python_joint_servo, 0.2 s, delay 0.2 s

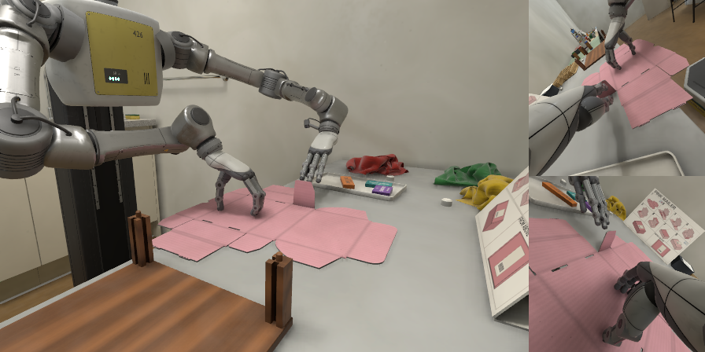R joints 41 32 -74 114 11 -77 73, 550 -23 778, 1 0 -100, 96 26 1, 76, tips 11 4 134, 24 95 135, 6 97 135, -11 99 131. L joints 51 56 -60 87 104 -56 -56, 645 255 804, 0 0 -100, -11 99 0, 40, tips 30 -104 101, 29 -155 104, 4 -166 110, -19 -156 105. Torso joints 722. Base. Camera 980 -608 1037, -50 83 -24, 85 52 1
right.servo_j([0.709, 0.565, -1.283, 1.981, 0.190, -1.350, 1.281])
right.gripper.move(0.076)
right.move_thumb(0.011, 0.004, 0.134)
right.move_index(0.024, 0.095, 0.135)
right.move_middle(0.006, 0.097, 0.135)
right.move_ring(-0.011, 0.099, 0.131)
left.servo_j([0.897, 0.969, -1.046, 1.518, 1.812, -0.985, -0.980])
left.gripper.move(0.040)
left.move_thumb(0.030, -0.104, 0.101)
left.move_index(0.029, -0.155, 0.104)
left.move_middle(0.004, -0.166, 0.110)
left.move_ring(-0.019, -0.156, 0.105)
torso.move(0.722)
base.move(0.000, 0.000, 0.000)

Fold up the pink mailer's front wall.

right.servo_j([0.802, 0.510, -1.236, 1.851, 0.284, -1.310, 1.230])
right.gripper.move(0.080)
right.move_thumb(0.011, 0.002, 0.134)
right.move_index(0.024, 0.098, 0.135)
right.move_middle(0.006, 0.100, 0.136)
right.move_ring(-0.011, 0.100, 0.131)
left.servo_j([0.737, 1.148, -1.082, 1.896, 1.599, -0.706, -0.624])
left.move_ring(-0.019, -0.157, 0.105)
torso.move(0.721)
base.move(0.000, 0.000, 0.001)
